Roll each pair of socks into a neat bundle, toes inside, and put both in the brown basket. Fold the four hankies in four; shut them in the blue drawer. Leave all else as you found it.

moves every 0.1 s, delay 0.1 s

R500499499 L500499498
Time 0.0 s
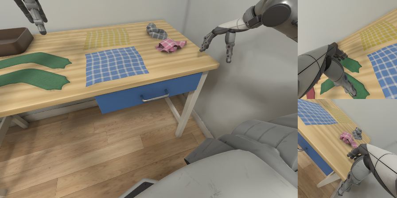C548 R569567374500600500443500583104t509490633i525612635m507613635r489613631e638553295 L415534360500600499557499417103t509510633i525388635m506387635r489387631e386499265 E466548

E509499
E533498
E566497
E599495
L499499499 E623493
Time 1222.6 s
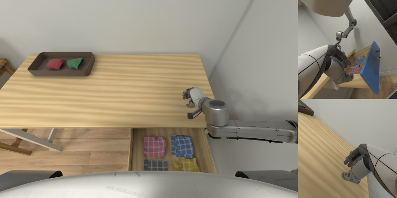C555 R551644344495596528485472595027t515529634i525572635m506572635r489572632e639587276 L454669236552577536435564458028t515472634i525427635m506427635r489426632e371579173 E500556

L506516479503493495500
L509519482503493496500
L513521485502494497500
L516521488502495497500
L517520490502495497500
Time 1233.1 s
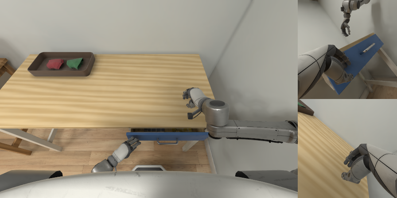C555 R551644344495596528485472595027t515529634i525572635m506572635r489572632e638587276 L480700299552567552453574452028t515472634i525427635m506427635r489427631e403633206 E500556

hold
L499499503r500498501
L499499504
L499499504
L499500504
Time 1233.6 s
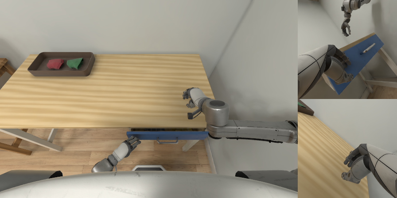C555 R551644344495596528485472595027t515529634i525572635m506572635r489572632e638587276 L480700301553567553453575453028t515472634i525427635m506427635r489427631e403634207 E500556

L500500504r499497501
L500500504
L500499504
L499499504
L499500503500500500500
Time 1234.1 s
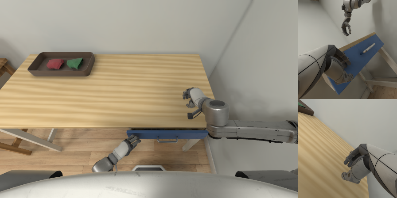C555 R551644344495596528485472595027t515529634i525572635m506572635r489572632e638587276 L480700303553567553453575453028t515472634i525427635m506427635r489427632e403634208 E500556

L499500503
L500499504
L500499504r499498500
L500500504
L499500504
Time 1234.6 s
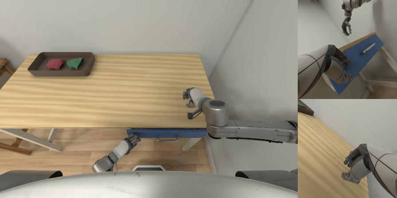C555 R551644344495596528485472595027t515529634i525572635m506572635r489572632e638587276 L480700304553567553453575453028t515472634i525427635m506427635r489427631e404635209 E500556

L499499503
L500499503
L500499504
L499500504r499497501
L499500504
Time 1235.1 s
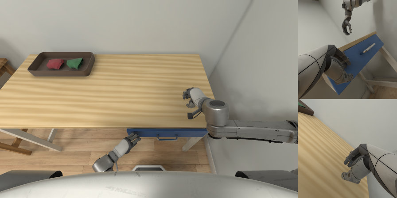C555 R551644344495596528485472595027t515529634i525572635m506572635r489572632e638587276 L480700306553567553453575453028t515472634i525427635m506427635r489427631e404635210 E500556

L499499504
L500499504
L500500503
L499500503
L499500503
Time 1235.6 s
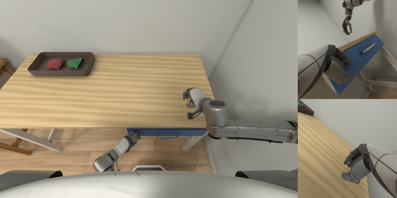C555 R551644344495596528485472595027t515529634i525572635m506572635r489572632e638587276 L480700307553566553453575453028t515472634i525427635m506427635r489427632e404635211 E500556

L499500504
L500499504
L500499504
L499499503
L499500503r499497500
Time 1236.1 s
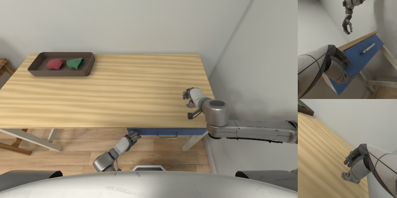C555 R551644344495596528485472595027t515529634i525572635m506572635r489572632e638587276 L480700309553567553453575453028t515472634i525427635m506427635r489427632e404636213 E500556

L500500504
L500499504
L499499504
L499499504
L500500504
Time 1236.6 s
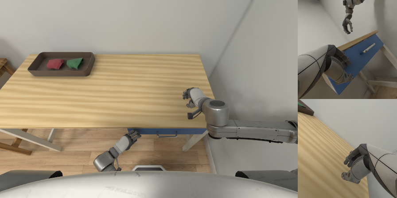C555 R551644344495596528485472595027t515529634i525572635m506572635r489572632e638587276 L480700310553567553453575453028t515472634i525427635m506427635r489428631e404636214 E500556

L500500505
L499500500
hold
Lr498496501
hold
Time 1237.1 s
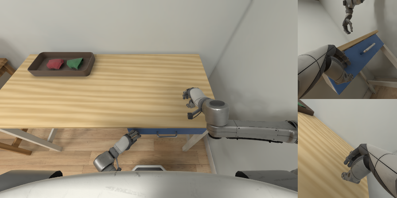C555 R551645344495596528485472595027t515529634i525572635m506572635r489572632e638587276 L480700310553566553453575453028t515472634i525427635m506427635r489427631e404636213 E500556

hold
L500499501r499496501
Rt500497500i500503500m500503500r500503500 L499499500t500502500i500498501m500497500r499493501
R499498500t499494500i500506500m500506500r500506500 L498499497t499506499i500494500m500494500r499489501
R498496500t498491500i500509500m500509500r500509500 L497498493t499509500i500491500m500491500r499486501
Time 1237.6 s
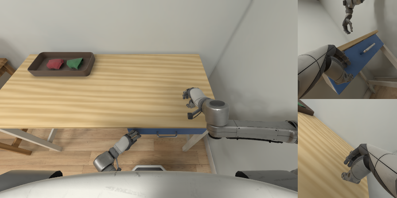C556 R551644344495596528485472595032t515527634i525575635m506575635r489575632e638587276 L480700309553567553453575453033t515474634i525425636m506424635r488423631e403636213 E500556

R497494500t498489500i500510500m500510500r500511500 L495497489t498511500i500489500m500490500r499484500
R497494500t498489500i500511500m500511500r500511500 L493496485t498511500i500489500m500489500r500484499
R497494500t498489500i500511500m500511500r500511500 L492495484t498511500i500489500m500489500r501491499
R497494500t498489500i500511500m500511500r500511500 L492495485499500500500t498511500i500489500m500489500r501494500
R498494500t498489500i500511500m500511500r500511500 L492495485t498511500i500489500m500489500r501495500
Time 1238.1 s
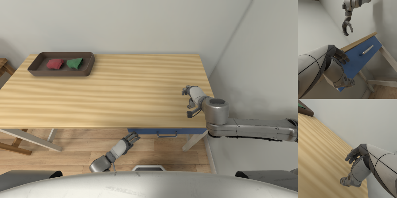C556 R549642345495596528485472595065t512510634i525592635m507592636r489592632e638587277 L476698302552567552453574452067t512490634i525407635m507408635r488403631e400632207 E500556

R498494501t498489500i500511500m500511500r500511500 L491494486t498511499i500489500m500489500r501493500
R498494501t498489500i500511500m500511500r500511499 L491493487499500501500t498511499i500490500m500489500r500491500
R498495500t498489500i500508501m500511500r500511499 L492492487t498511500i500490500m500489500r500490500
R498495500t499490499i500510500m500510500r500510500 L491492487499500501500t499509499i500491499m500490500r500491500
R498495500 L491492488499500501500t499505499m500494500r500494500
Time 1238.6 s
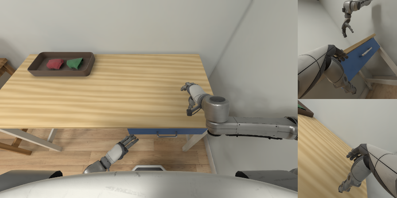C556 R549639345495596528485472595101t509492634i525609636m507609636r489610631e638586278 L472695295551569551452572451102t509508634i525390635m507390635r489390632e396628200 E500556

R498495500r500503500 L491491489499500501500
R498496500 L491490489499500501500
R498496500 L491490489499500501500
R498496500 L491490489499500501500
R498496500 L491489490499500501500
